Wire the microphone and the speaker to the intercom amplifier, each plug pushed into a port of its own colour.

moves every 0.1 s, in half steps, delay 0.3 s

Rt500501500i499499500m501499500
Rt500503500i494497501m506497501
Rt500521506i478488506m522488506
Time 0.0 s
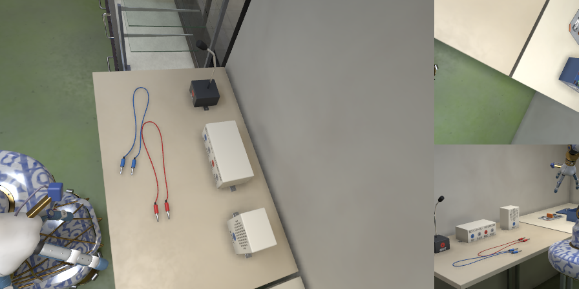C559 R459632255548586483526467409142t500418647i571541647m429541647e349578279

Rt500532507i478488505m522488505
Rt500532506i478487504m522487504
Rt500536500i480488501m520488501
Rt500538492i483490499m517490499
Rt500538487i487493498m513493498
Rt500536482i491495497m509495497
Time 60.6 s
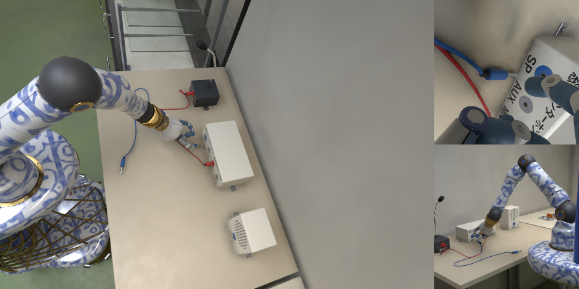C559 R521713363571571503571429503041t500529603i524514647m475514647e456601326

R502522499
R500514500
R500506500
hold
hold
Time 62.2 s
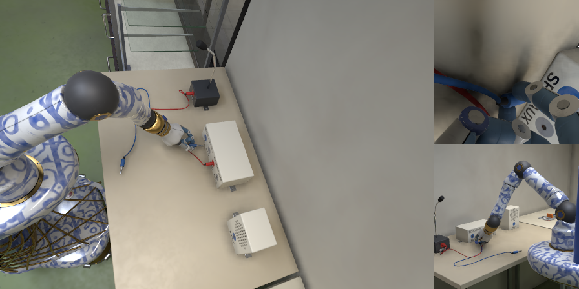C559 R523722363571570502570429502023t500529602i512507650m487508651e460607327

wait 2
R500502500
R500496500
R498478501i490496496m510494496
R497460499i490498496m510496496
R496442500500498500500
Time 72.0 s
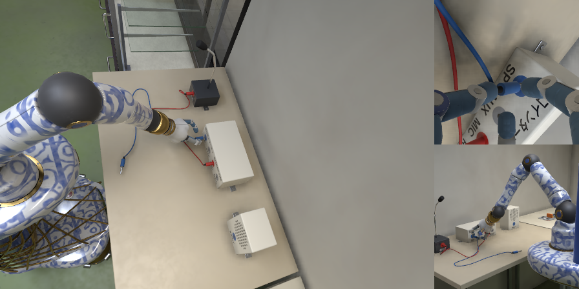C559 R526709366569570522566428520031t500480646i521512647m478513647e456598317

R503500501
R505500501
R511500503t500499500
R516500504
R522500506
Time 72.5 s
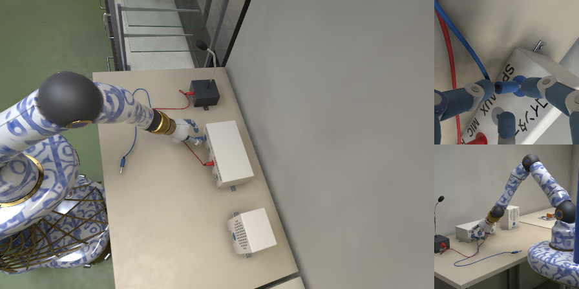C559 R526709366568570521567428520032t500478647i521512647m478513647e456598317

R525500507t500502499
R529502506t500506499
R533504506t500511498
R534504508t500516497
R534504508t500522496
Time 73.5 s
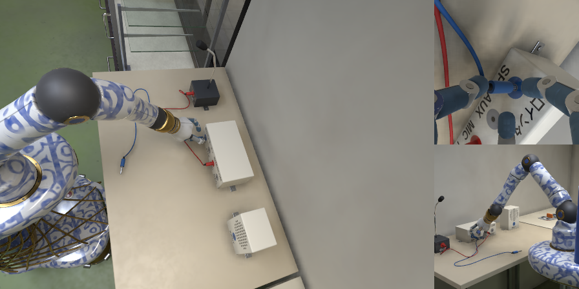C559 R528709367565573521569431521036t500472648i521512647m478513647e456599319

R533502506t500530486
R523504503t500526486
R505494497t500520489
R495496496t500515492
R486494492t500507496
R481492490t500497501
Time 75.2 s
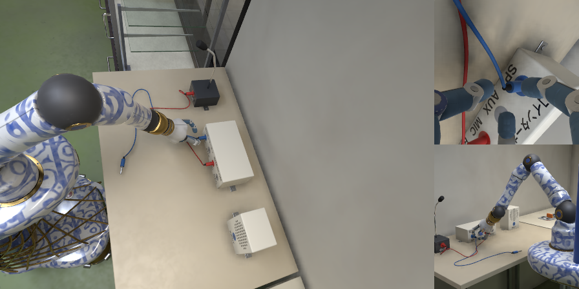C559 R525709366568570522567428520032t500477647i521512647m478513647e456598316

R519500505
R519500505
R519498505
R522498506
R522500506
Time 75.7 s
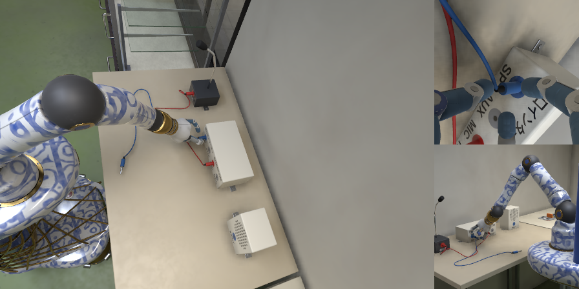C559 R529709367568570521567428520032t500477647i521512647m478513647e457600317

R525500507t500504499e502508512
R525502507t500508498
R525502507t500513497
R525504507t500518495
Rt500522494
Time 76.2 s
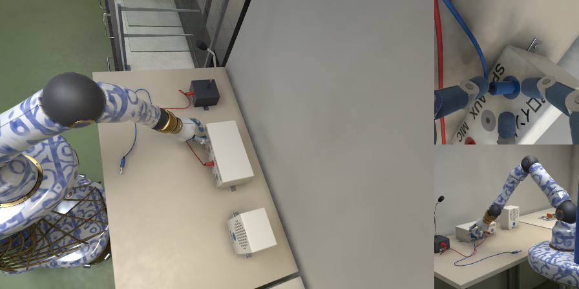C559 R531709368567571521568430521036t500472647i521512647m478513647e457600319

Rt500525492
Rt500525492
R526500506t500525491
R524498505t500526490
R521498504
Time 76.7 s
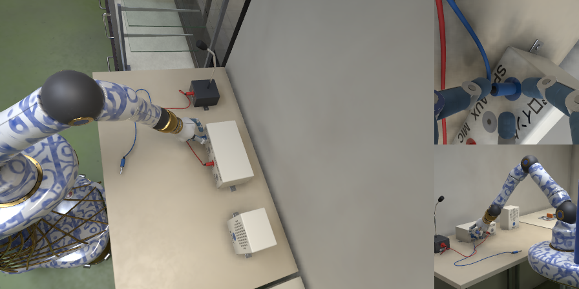C559 R531709368566572521569431521033t500476647i521512647m478513647e456600320

R513498502t500525489
R504494500t500523489
R491484496t500519490
R475472493501502495500t500515491
R461460488t500504496
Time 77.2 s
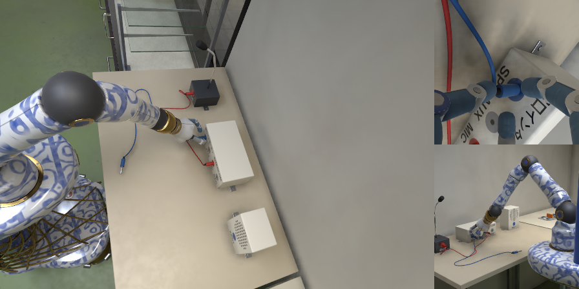C559 R529710368567571521568430521029t500482646i521512647m478513647e457600319

R451456487499506498500t500486507
R447456484500516500500t500483508
R445460485500524500500t500487506
R443470484500536500500e445464536
R441482481499546503500
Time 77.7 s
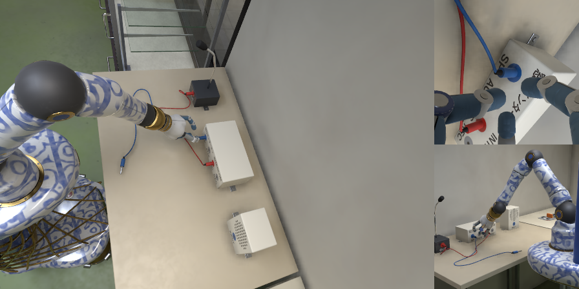C559 R519700364570570518568428517028t500484644i521512647m478513647e447590317

R438496480499556503500
R437506478498562501500
R434512478497564502500
R434512480498564504500
R435514479499564503500
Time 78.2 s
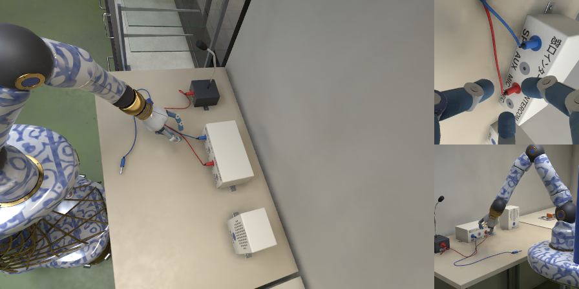C559 R504696358571570488568428487032t500478647i521512647m478513647e437585327

R437518478499564503500
R439520477498564501500
R439522477498564501500e525530527
R439526477499564503500
R439526477499564503500
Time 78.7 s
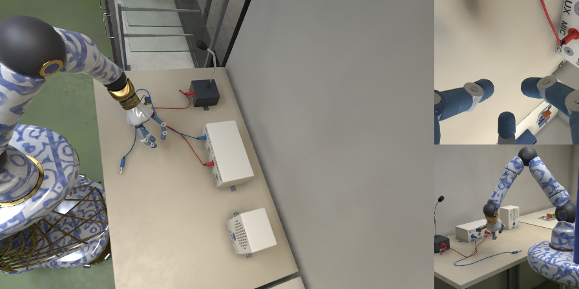C559 R487700351553570452551429452032t500478647i521512647m478513647e439590336

R441526478499562503500
R444524479500558500500
R454520480500550500500
R462516485499540503500
R473512490501530502500e506508506
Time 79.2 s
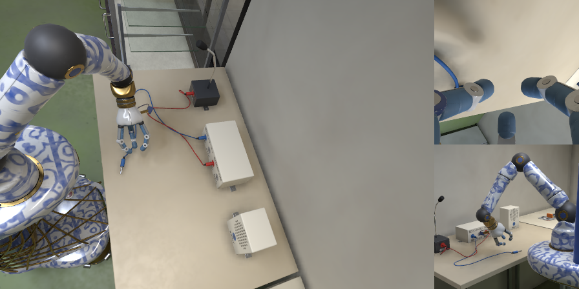C559 R471706345519571432518429431032t500478647i521512647m478513647e445597341

R483508491500520500500e498502508
R491504496500510500500
hold
hold
hold
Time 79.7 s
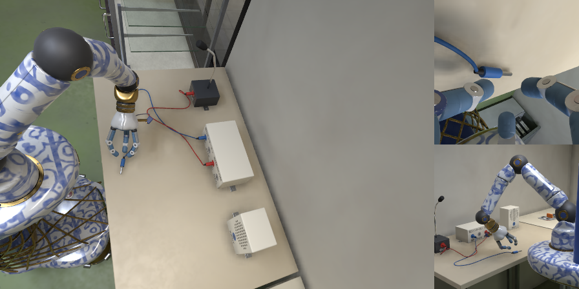C559 R463709342502571429501429429032t500478647i521512647m478513647e446599342

Rt500518497i503502500m497502500
Rt500527488
Rt500531478
Rt500528474
Rt500522476
Rt500517481
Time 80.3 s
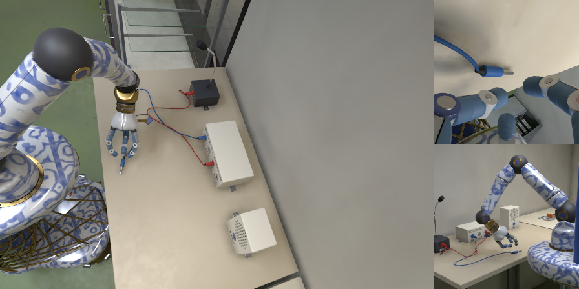C559 R463709342502571430501429429023t500503636i524514647m476514647e446599342

Rt500509484
Rt500504489
Rt500501494
Rt500500495
hold
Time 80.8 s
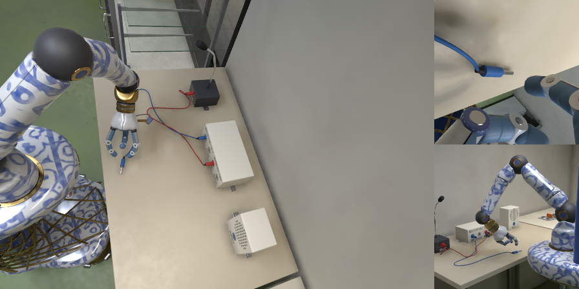C559 R463709342502571430501429429040t500528605i524514647m475515647e446599342

hold
R501510497t500499499
R501522495
R502536492500502500500e508522518
R502546492e506526527
R501544495t500501501e504526528
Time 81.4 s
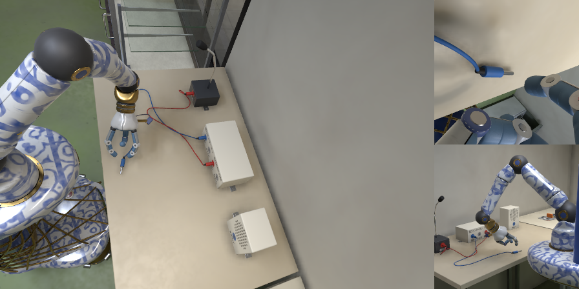C559 R464711342502571429501429429040t500528600i524514647m475515647e447600343

R499534498500500500500e502520524
R500522500t500501502e500514516
R500512500t500500502e501508509
R500506500t500500502e499502503
hold
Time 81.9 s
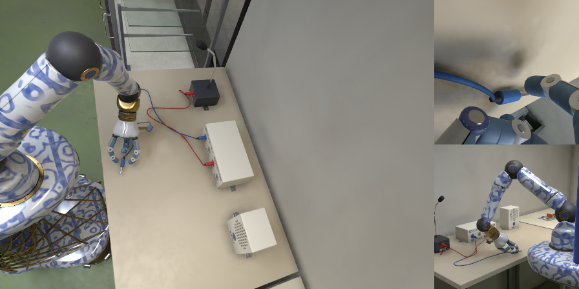C559 R464721340501570429501429430040t500528600i524514647m475515647e448606349

hold
hold
Ri492495502m508495502
hold
Ri492495502m508495502
Ri489494499m511493499
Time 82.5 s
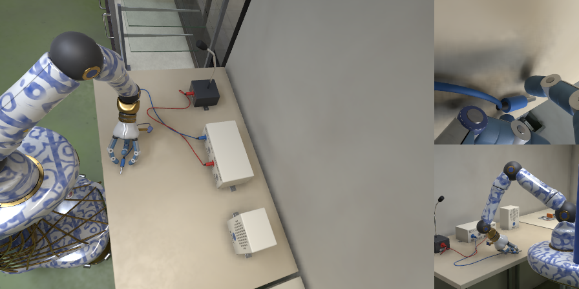C559 R464722340501571429500429429039t500528603i523513648m476514648e448607350

Ri489492498m512493498
Ri488491496m512492496
Ri492492497m509491496
R500504500501500502500i493492497m507492497
Ri494493497
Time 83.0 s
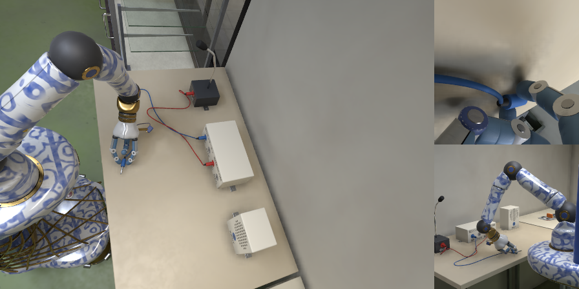C559 R464722340501570429500429430025t500528603i514510650m487509650e448606350

hold
hold
hold
R500500500
R502494499e489492504
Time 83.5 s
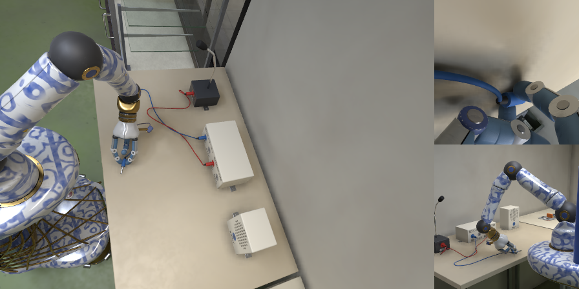C559 R464722340500570429501429430023t500528603i513509650m488508650e448607350

R507482496e478482506
R511468491i494498498m507497498e471472502
R521456481500496500500i494500498m506500498e470464492
R533448469500490500500m506501498
R545448458500480500500
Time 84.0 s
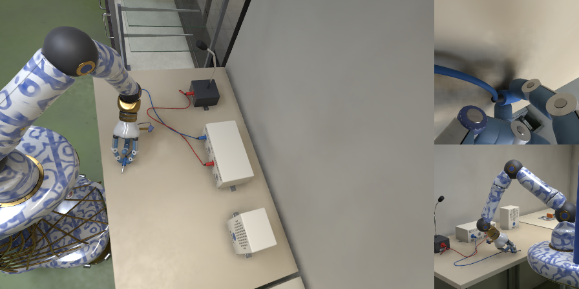C559 R465718339500571429501429429020t500528603i514504650m488503649e444603350

R557454447499468498500m506500498
R568464438499458498500
R574472432499450498500
R580476427499444498500
R582480426499440498500
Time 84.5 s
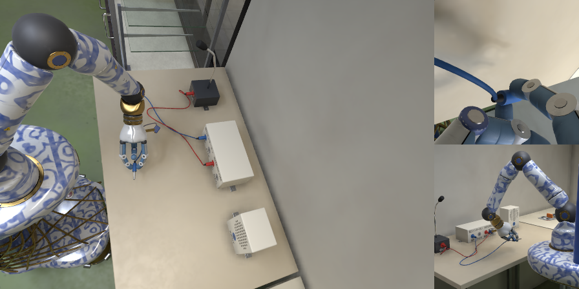C559 R479706328516571431516429431021t500528603i514504650m488504650e438592341

R581482424499438498500e490472446
R581482424500438500500e495474436
R583484423502438499500e501480433
R584488422501438497500e507488432
R582492421501438497500e516496410
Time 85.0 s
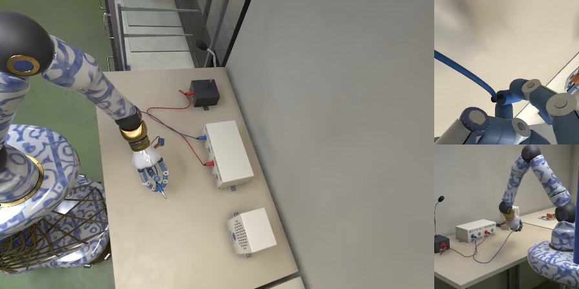C559 R501700308548571448549429449021t500528603i514504650m488504650e435585328

R576494424500442500500e522504389
R563496436502452499500e517508393
R548498454502464499500e511510406
R539500464502468499500e503518388
R541500463502470499500e495526362
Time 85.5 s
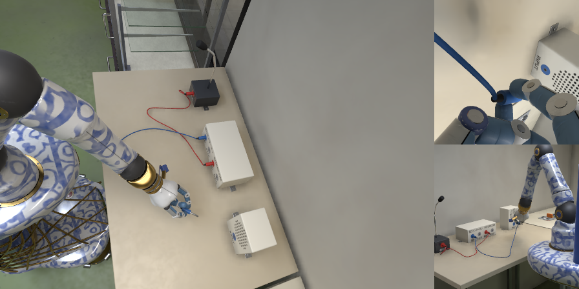C559 R522699290567571479568429480021t500528603i514504650m488504650e439584305

R551498452502466499500e485546336
R566492442503456498500e478566328
R569488435504452495500e477576352
R562490439502456496500
R551496452502464496500
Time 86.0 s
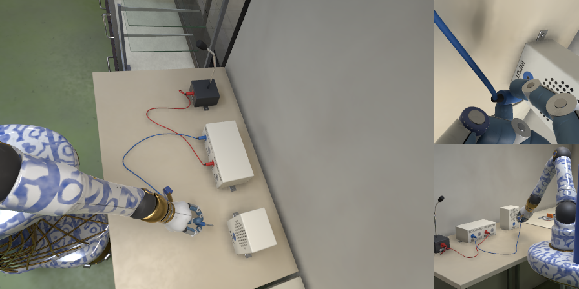C559 R534699280569572500572431502021t500528603i514504650m488504650e438593271

R537498465502474496500
R522498478501486497500
hold
hold
hold
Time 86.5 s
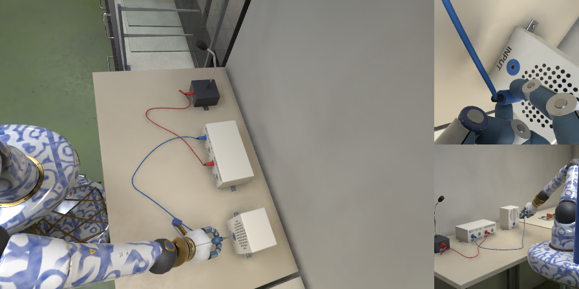C559 R546698269567571521568429521021t500528603i514504650m488504650e438606254

hold
hold
R503508501502498499500
R505518501
R509532499502496499500
R513542502499494498500e521534488
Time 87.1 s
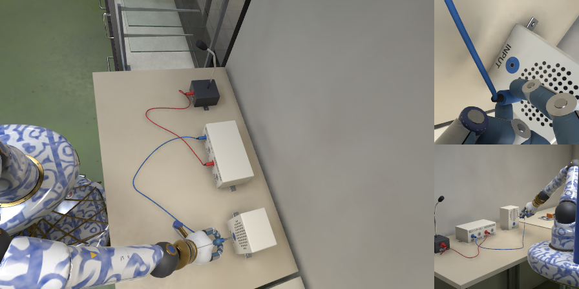C559 R546699269568570521567429522021t500528603i514504650m488504650e438607253

R514548501501494497500e524540489
R517548502501494497500e523544487
R514542501
R513530502500498500500
R511518503
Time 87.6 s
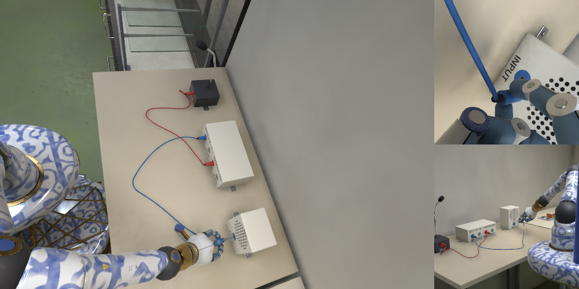C559 R550709270567569526565428524021t500528603i514504650m488504650e443617250

R506510503
hold
hold
hold
R503498501
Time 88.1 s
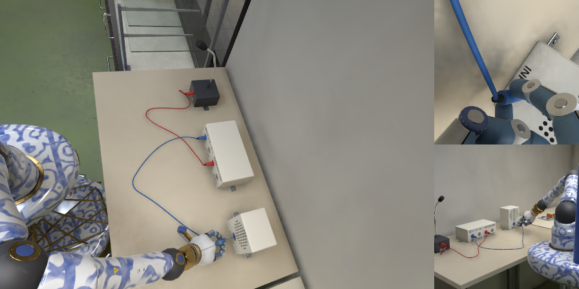C559 R552714270567569526565428525021t500528603i514504650m488504650e446621250

R505498501501500497500e505500504
R509498504e507502505
R513498506501502497500e508502507
R514500508e511504507
R512502505
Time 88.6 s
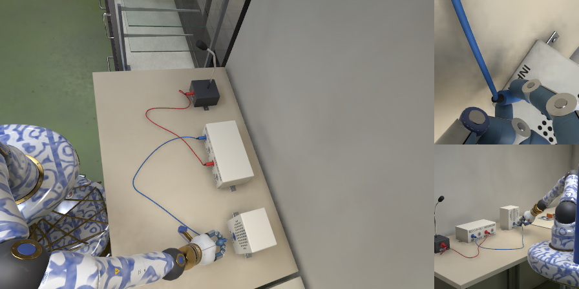C559 R553714270568568526564427524021t500528603i514504650m488504650e447621250

R510502501
R505502501
hold
hold
R503500501
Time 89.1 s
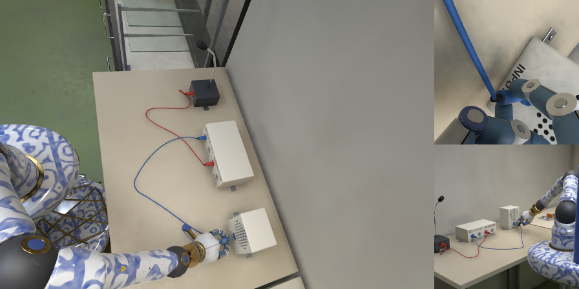C559 R556714271569568526564427524020t500528603i514504650m488503649e449622252

hold
Ri510506501m490506501
Ri508505500m492505500
Ri508505499m492505499
Ri508506499m492506499
Ri505505499m493506499
Ri503505499m495505499
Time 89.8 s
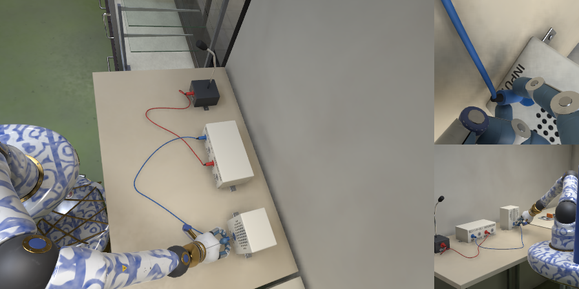C559 R556714272569568526564427524030t500528603i520507650m482507650e449622252

hold
Ri500502499m500502499
Ri500501499
Rm500501499
hold
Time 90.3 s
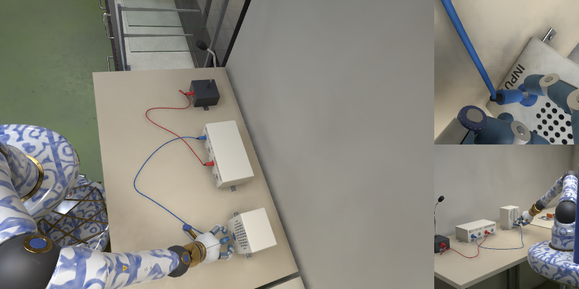C559 R556714272569568526564427524040t500528603i525513648m475513648e449622252

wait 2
R496494500
R488488500499502503500
R481482499499506503500
R478476499499508503500
R482478497
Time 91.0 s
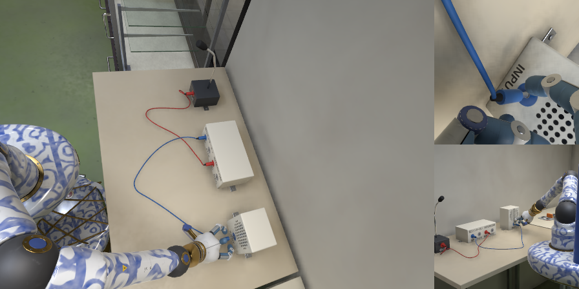C559 R556714272569568526564427524041t500528603i525514647m476514647e449620252

R487486498500504500500
R493494500500502500500
hold
hold
hold
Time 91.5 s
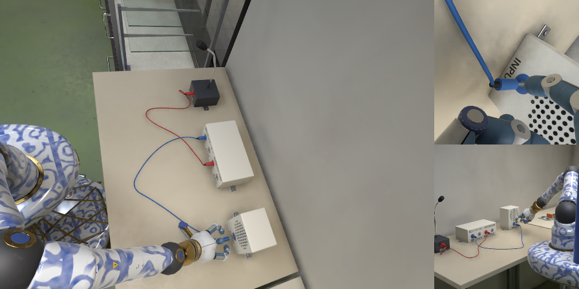C559 R551709271569569522566428521041t500528603i525514647m475514647e445615253

Rt500496512i497498500m503498500
Rt500483529
Rt500478531
Rt500480520
Rt500480512
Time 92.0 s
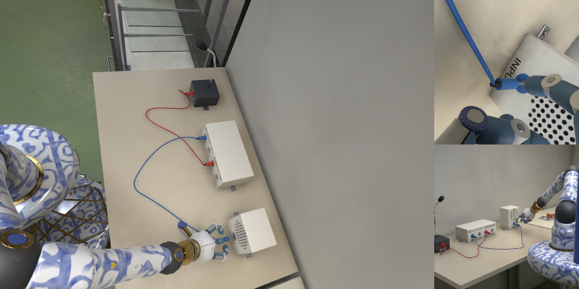C559 R551709271569569522566428521038t500526609i524513647m477513647e445615253

Rt500479510
Rt500480508
Rt500487501
Rt500492500
Rt500498498
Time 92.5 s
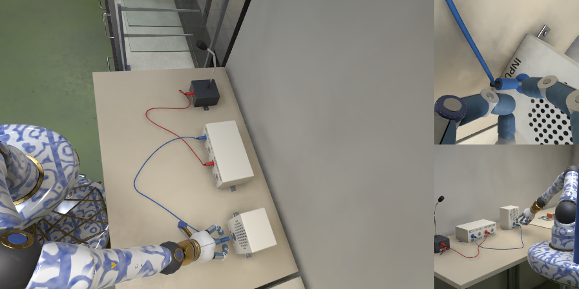C559 R551709271569569522566428521022t500493641i522512647m478512647e445615253

Rt500493504
hold
hold
R503500501
R505504501
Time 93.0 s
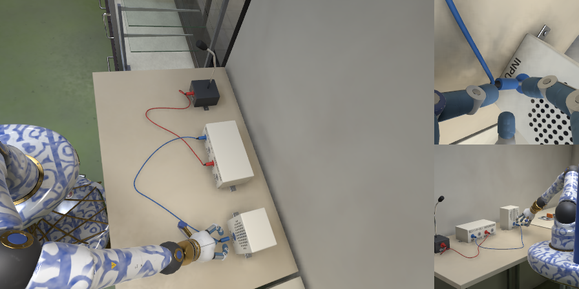C559 R551709271569569522566428521030t500480644i522512647m478512647e445615253

R508508502
R511508503
R514504504
R514502504
R514500504
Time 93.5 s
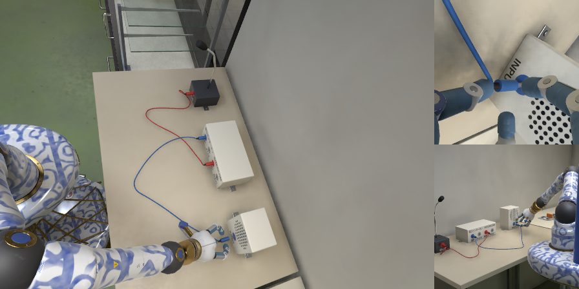C559 R552710271569569522566428521032t500477646i522512647m478512647e447616253

R512498505
R515498505t500503500
Rt500506500
R508500502t500510499
R504502502t500513497
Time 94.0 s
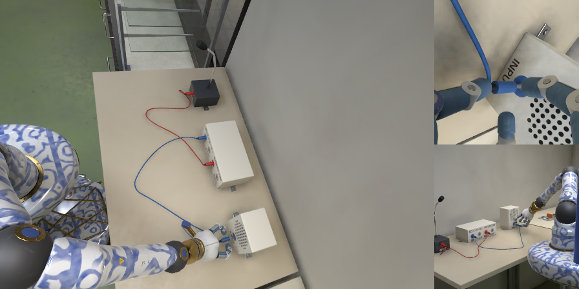C559 R554710272568570522566428521034t500474647i522512647m478512647e449616256

R503502501t500515496
R500500500t500515494
Rt500503498
Rt500496500
Rt500494501
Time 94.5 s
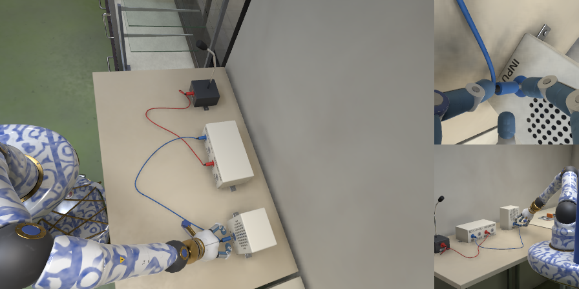C559 R554710272568570522566428521029t500483646i522512647m478512647e448616255

hold
Rt500497501
hold
hold
hold
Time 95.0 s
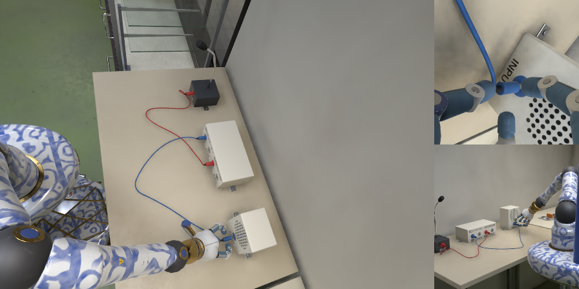C559 R554710272569569522566428521032t500478646i522512647m478512647e448616255

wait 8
R503500501
R505500501
R512500505
R517500506
R520500507
R523498508t500503499
R528500509t500507499
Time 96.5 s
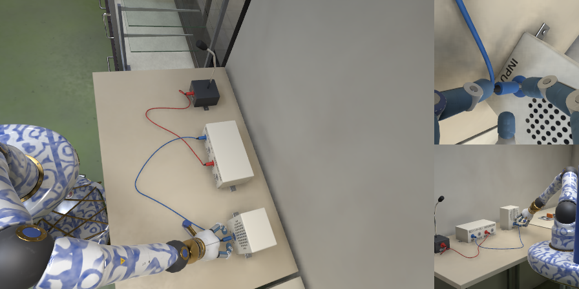C559 R555710272569569522566428521033t500476647i522512647m478512647e449616256

R531502510t500512498
R531504510t500519496
R534506511t500523495
Rt500524494
Rt500526492
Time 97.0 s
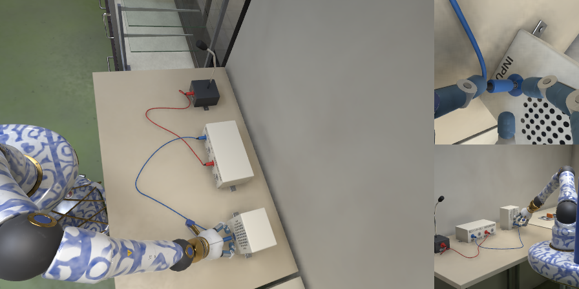C559 R557709272568571522567429521037t500470648i522512647m478512647e452615261

Rt500528490
Rt500529488
Rt500526487
Rt500524488
Rt500522489
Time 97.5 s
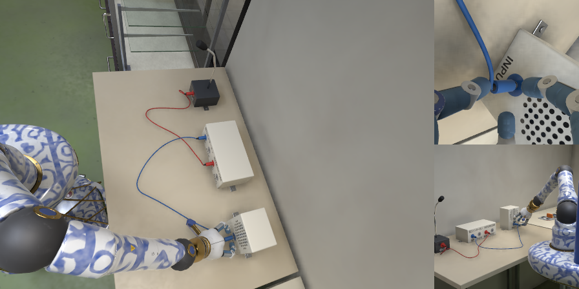C559 R558710273567571521568430521032t500478647i522512647m478512647e453615262

R526498508t500520490
Rt500517492
R528498509t500515494
R531500510t500514495
Rt500514496
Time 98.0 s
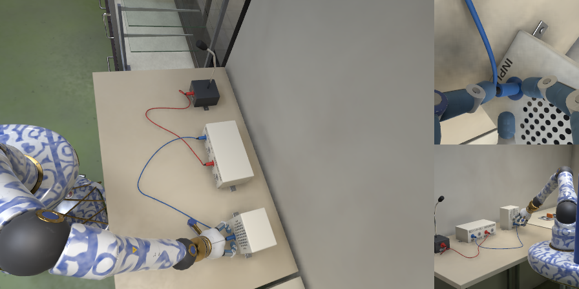C559 R558710273567571522568429521031t500480645i522512647m478512647e453616261

Rt500514497
Rt500515498
Rt500516497
Rt500518496
R526506508t500495499i504502500m496502500
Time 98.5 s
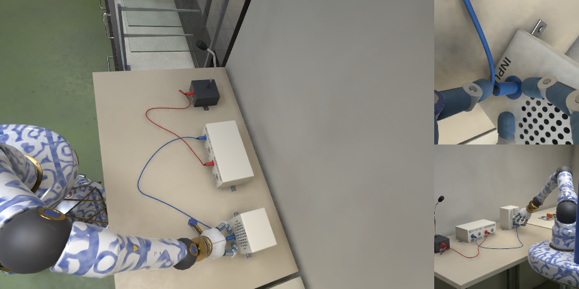C559 R559710273567571522568429521033t500476647i522512647m478512647e454616262

R523504508t500487498i508505500m491505500
R512504505t500480497i513508500m487508500
R492506498t500476498i515509500m485509500
R474500492t500476498i514508500m487508500
R460484486t500491501m491505500
